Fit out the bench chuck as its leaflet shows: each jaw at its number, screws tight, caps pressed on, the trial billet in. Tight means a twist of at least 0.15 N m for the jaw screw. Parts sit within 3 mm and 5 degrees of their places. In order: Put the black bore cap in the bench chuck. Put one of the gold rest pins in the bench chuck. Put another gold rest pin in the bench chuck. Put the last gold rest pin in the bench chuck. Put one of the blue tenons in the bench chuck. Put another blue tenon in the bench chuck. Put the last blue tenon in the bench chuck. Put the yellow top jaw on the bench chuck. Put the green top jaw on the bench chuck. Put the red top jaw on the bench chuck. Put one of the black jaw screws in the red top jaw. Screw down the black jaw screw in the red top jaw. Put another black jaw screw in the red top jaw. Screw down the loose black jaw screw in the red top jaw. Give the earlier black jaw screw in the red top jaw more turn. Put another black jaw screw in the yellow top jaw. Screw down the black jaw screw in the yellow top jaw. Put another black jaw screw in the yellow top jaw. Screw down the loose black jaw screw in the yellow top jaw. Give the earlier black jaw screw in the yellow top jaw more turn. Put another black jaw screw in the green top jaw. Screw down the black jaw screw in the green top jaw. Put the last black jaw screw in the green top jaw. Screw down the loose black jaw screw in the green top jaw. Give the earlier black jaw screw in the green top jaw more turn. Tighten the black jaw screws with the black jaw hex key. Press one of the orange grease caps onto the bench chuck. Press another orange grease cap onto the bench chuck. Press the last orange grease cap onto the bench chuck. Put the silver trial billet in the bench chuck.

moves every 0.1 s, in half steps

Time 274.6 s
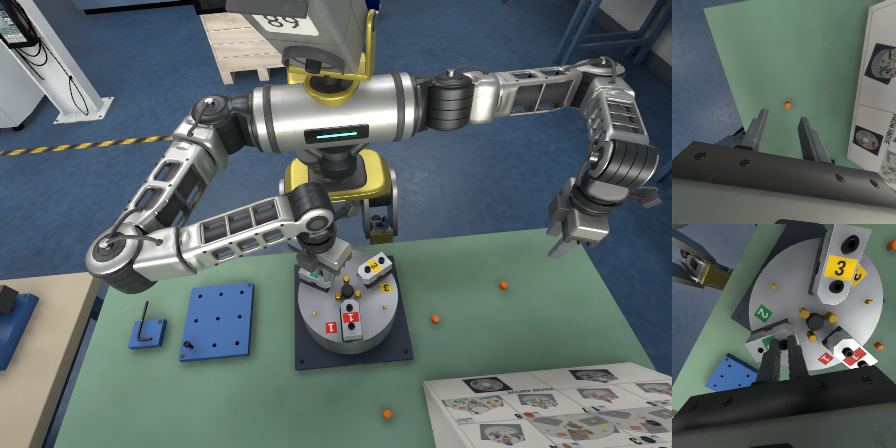C554 R486654331500600500577500436012e416606315 L599645339500600500472500404042e623603406

R500498500498612499500
R500498500500612500500
R500498500500614500500
R500498500500614500500
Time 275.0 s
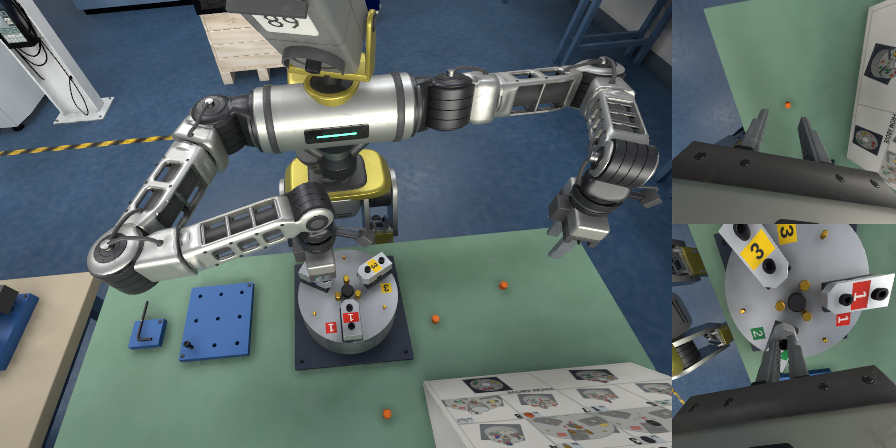C554 R486654331500600500504500400012e416607315 L599645339500600500472500404042e623603406

R500498500500612500500
R500498500500612500500
R500498500500614500500
R500498500500614500500e500496500
